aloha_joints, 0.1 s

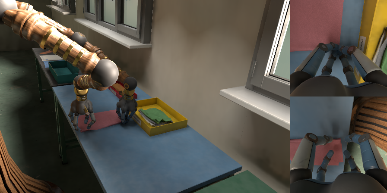R joints 38 64 -131 114 46 -64 -41, 416 -53 51, 0 10 -100, -71 70 7, 60, tips 0 -40 179, 40 0 179, 0 39 179, -39 0 179. L joints -4 61 -102 47 68 -73 -74, 695 -53 25, 0 21 -98, 71 69 15, 2, tips 0 10 181, 14 2 178, 1 -12 181, -10 -1 183. Torso joints 548. Base. Camera 104 -1315 808, 46 79 -40, 88 -48 6
[-0.071, 1.069, -1.776, 0.821, 1.187, -1.278, -1.298, 0.01, 0.000, 0.010, 0.181, 0.014, 0.002, 0.178, 0.001, -0.012, 0.181, -0.010, -0.001, 0.183, 0.664, 1.119, -2.278, 1.995, 0.804, -1.116, -0.710, 0.30, 0.000, -0.040, 0.179, 0.040, 0.000, 0.179, 0.000, 0.039, 0.179, -0.039, 0.000, 0.179, 0.548, 0.000, 0.000, 0.000]

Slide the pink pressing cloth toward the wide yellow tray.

[-0.072, 1.069, -1.776, 0.820, 1.188, -1.278, -1.298, 0.00, 0.000, 0.002, 0.176, 0.009, 0.000, 0.176, 0.000, -0.001, 0.176, 0.003, 0.000, 0.177, 0.631, 1.118, -2.253, 1.995, 0.816, -1.152, -0.693, 0.31, 0.000, -0.040, 0.179, 0.040, 0.000, 0.179, 0.000, 0.040, 0.179, -0.039, 0.000, 0.179, 0.548, 0.000, 0.000, 0.000]
